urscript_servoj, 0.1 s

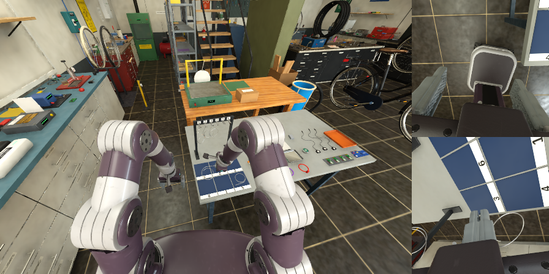R joints -14 30 14 114 -36 -2 142, 488 -81 187, 39 11 -91, -92 5 -39, 2. L joints -5 20 26 114 0 21 4, 381 163 171, 0 0 -100, 0 -100 0, 94. Torso joints 779. Base. Camera 26 -2 858, 73 -2 -69, -2 -100 0
servoj([-0.2365, 0.5155, 0.2494, 1.9843, -0.6370, -0.0334, 2.4720]) # right
rq_move(249) # right
servoj([-0.0813, 0.3462, 0.4491, 1.9827, 0.0057, 0.3647, 0.0758]) # left
rq_move(0) # left
set_torso([0.779])
set_base([0.000, 0.000, 0.0000])

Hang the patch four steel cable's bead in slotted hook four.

servoj([-0.2078, 0.3047, 0.5333, 1.8220, -0.6771, -0.0636, 2.1953]) # right
rq_move(255) # right
servoj([-0.0817, 0.3465, 0.4490, 1.9823, 0.0040, 0.3642, 0.0778]) # left
set_base([0.000, 0.000, 0.0005])
